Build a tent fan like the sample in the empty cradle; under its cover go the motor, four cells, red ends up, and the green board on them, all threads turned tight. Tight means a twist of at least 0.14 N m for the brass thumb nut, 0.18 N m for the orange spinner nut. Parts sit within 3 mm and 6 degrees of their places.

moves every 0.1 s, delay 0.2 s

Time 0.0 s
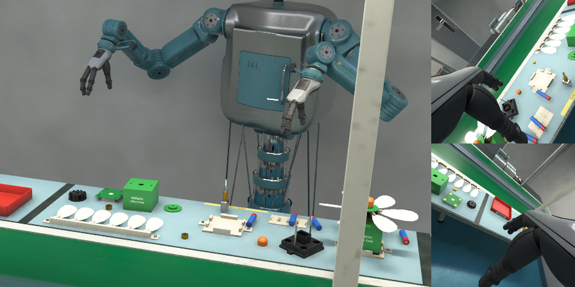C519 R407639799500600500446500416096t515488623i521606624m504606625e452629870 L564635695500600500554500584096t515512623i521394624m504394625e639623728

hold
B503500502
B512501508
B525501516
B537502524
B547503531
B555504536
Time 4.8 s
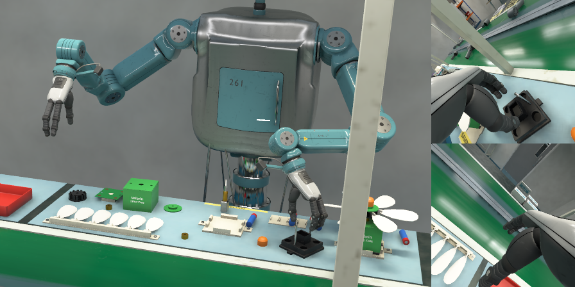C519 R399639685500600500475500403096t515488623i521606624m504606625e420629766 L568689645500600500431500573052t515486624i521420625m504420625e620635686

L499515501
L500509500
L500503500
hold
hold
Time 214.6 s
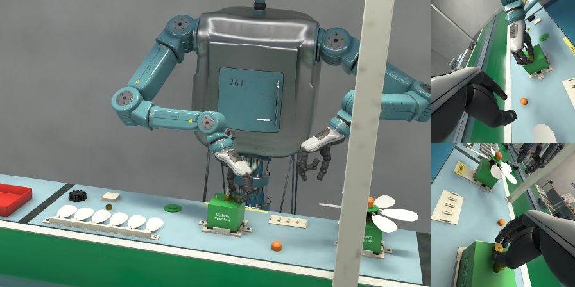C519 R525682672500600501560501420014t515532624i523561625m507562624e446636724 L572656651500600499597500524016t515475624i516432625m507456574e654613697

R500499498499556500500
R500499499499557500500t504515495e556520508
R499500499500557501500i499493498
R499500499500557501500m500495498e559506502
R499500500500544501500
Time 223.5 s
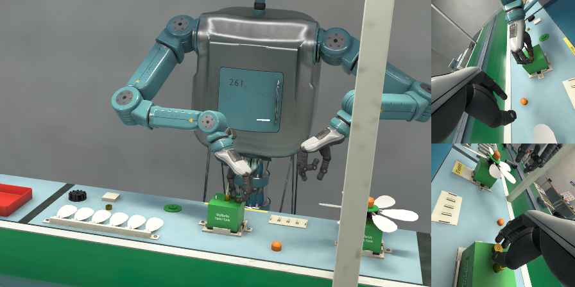C519 R525681672500600500567500425016t514531624i524562625m506562625e443632722 L572656651500600499597500524016t515475624i516432625m507456574e654613697

R500501501500539501500t502516495i499493498m500494497
R501500500500549500500i499494498
R501500499499551500500t504515496i499493498m499494498
R500500499499551500500m499493498e547521509
R500500500499551500500
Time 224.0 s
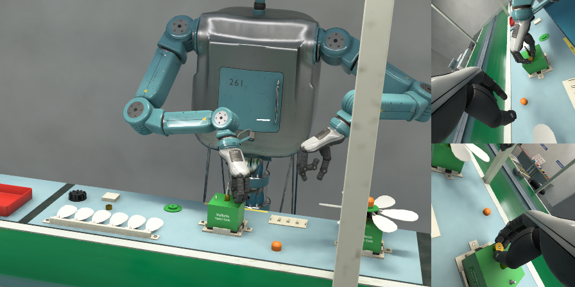C519 R525682672500600501510501400011t512534623i524560625m506560624e456644727 L572656651500600499597500524016t515475624i516432625m507456574e654613697

R500500499500552500500t506515495
R501500500500549501500e550504499
R501500500499531501500t508512496m500498499
R500500499499512501500t509511497i498495498
Rt510510497
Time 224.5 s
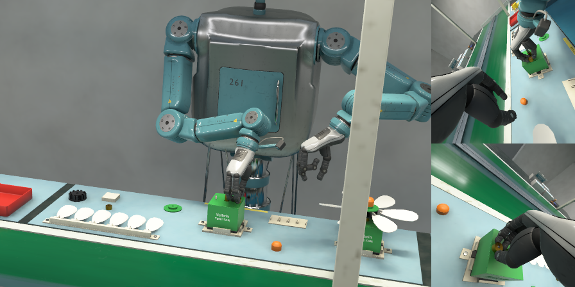C519 R525682673500600500435501424009t510535623i524560625m506558624e479648728 L572656651500600499597500524016t515475624i516432625m507456574e654613697

hold
R500500499500501500500
R500499499t505505499i499497499m500499499
Rt497501500i501500500m500499500e497496495
R499498499500500500500t496500500i500501500m500501500
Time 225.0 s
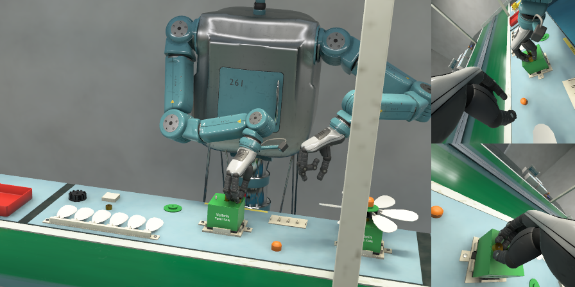C519 R525682672500600500434500425011t515534624i524561624m506559624e480648728 L572656651500600499597500524016t515475624i516432625m507456574e654613697

R499499499500499500500t497499499i500502500m500501500
R500500500500487500500t498499499i500503500m500503500
R500500500500465500500t499499499i500503500m500503500e463495496
R500500500500449500500t499499500i500501500m500503500
R500500500500443500500
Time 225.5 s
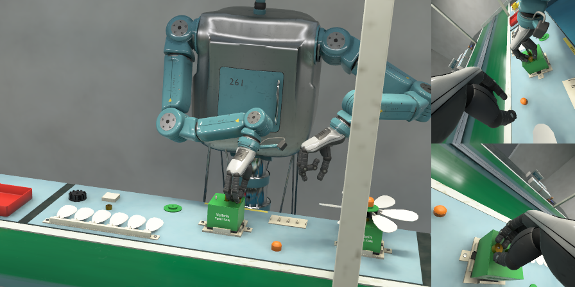C519 R525682672500600500452500412017t511531623i524564625m506562624e472647726 L572656651500600499597500524016t515475624i516432625m507456574e654613697

R501500501501442500500t500499500m500502500e444477491
R501500501501442500500t502498500i500501500
R500499500500455499500t503498501i500502501m501502501
R500498500500477498500t504498501
hold
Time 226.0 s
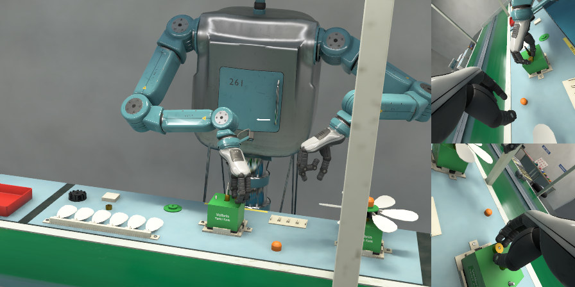C519 R525682672499600500545500411021t512529624i524565625m506565625e447635723 L572656651500600499597500524016t515475624i516432625m507456574e654613697

Rm500501500
R500501500500500500500
Rt500503500i500497500m500497500
R500502500t500505500i500494500m500495500
R500502499t500505500
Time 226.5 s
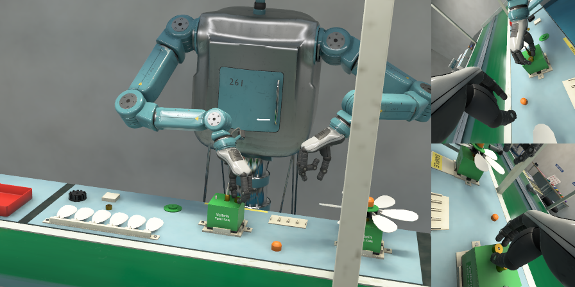C519 R526682672500600500550500413022t515528624i524565626m506565625e446635722 L572656651500600499597500524016t515475624i516432625m507456574e654613697

Rt500504500i500496500m500496500
R500501500500505500500t501503499i499499499m500499499
R500501500500524500500t501511497i499495498m500496498e515513505
R500501500500544500500t502519493i498492496m499493496
R500501499500555500500t503521492i498490496m499491496
